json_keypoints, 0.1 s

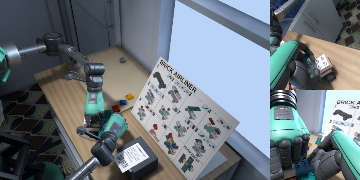R 562 33 923, -17 71 -68, 63 61 47, 0, tips 21 44 80, 17 47 124, 6 44 75, -10 40 66, -22 39 60. L 484 41 906, 0 -1 -100, 8 100 -1, 8, tips 18 -31 107, 18 -62 108, 7 -45 63, -10 -43 56, -22 -42 51. Base. Camera 622 -628 1717, 4 72 -69, 100 -6 0
{"right": {"points": [583.0, -52.4, 1005.0, 555.7, 26.8, 918.5, 568.4, 39.0, 928.0], "thumb": [21.2, 43.9, 80.3], "index": [17.2, 47.4, 124.4], "middle": [6.1, 43.6, 74.7], "ring": [-9.8, 40.0, 66.4], "little": [-21.9, 38.6, 59.6]}, "left": {"points": [484.8, 41.7, 1026.3, 485.5, 54.9, 906.2, 483.3, 27.1, 906.4], "thumb": [17.7, -30.6, 106.8], "index": [18.4, -62.1, 107.9], "middle": [6.6, -45.0, 62.6], "ring": [-10.3, -43.3, 55.8], "little": [-22.0, -41.7, 50.8]}, "base": [0.0, 0.0, 0.000]}

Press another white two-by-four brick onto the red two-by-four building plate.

{"right": {"points": [583.3, -52.2, 1003.5, 556.0, 26.9, 917.0, 568.7, 39.1, 926.5], "thumb": [21.0, 44.5, 79.8], "index": [16.9, 47.3, 124.7], "middle": [6.0, 43.6, 74.6], "ring": [-9.8, 40.0, 66.3]}, "left": {"points": [484.8, 41.5, 1024.9, 485.2, 50.9, 904.9, 483.6, 31.0, 905.0], "thumb": [18.7, -39.6, 102.6], "index": [19.8, -53.3, 103.4], "middle": [6.6, -44.8, 63.0], "ring": [-10.8, -43.7, 55.4], "little": [-21.5, -41.6, 51.0]}}
